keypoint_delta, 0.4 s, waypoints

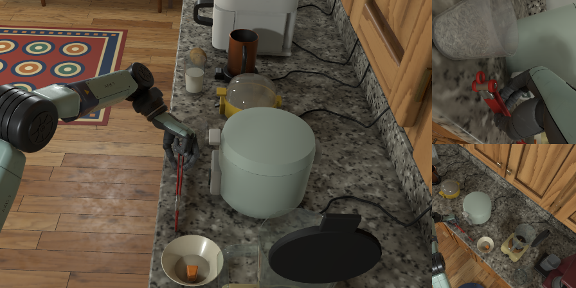R -43 846 929, 3 84 -54, 100 -5 -2, 9, tips 15 36 123, 24 59 125, 6 60 124, -10 41 57, -22 41 51. Camera 877, 4 64 77, 100 -6 0

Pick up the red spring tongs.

R479442473549519537531511533t503527488i497484493m500487494r499502499l500500500
